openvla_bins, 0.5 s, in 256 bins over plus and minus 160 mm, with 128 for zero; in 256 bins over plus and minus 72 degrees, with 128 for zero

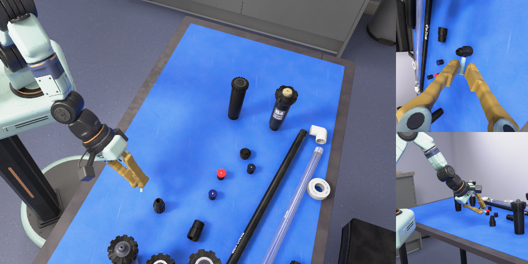R -136 108 812, 55 70 45, -70 8 71, 12. Camera 828, 5 -56 -82

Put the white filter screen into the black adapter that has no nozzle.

146 138 121 171 193 158 24
